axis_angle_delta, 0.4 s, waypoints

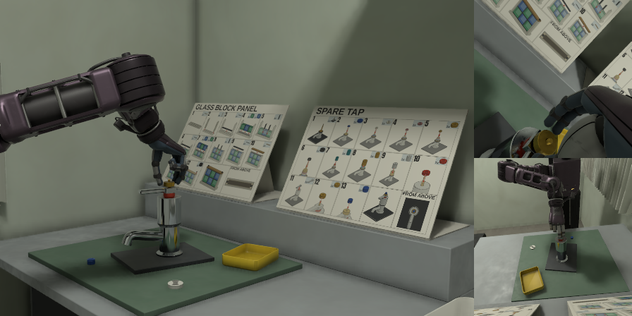R 556 -84 1002, 0 0 -100, 100 -2 0, 31, tips 14 18 104, 20 62 105, 6 62 105, -8 34 55, -18 33 50. Camera -187 -1143 1202, 67 74 -11, 74 -67 1

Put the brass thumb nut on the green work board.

position: 0.0 0.0 -0.3; rotation: 0.40 0.90 -0.15 0.1; gripper: 2.0; thumb: -0.2 0.5 0.0; index: 0.0 -0.7 0.0; middle: 0.0 -0.9 0.0; ring: 0.0 0.0 0.0; little: 0.0 -0.1 0.0
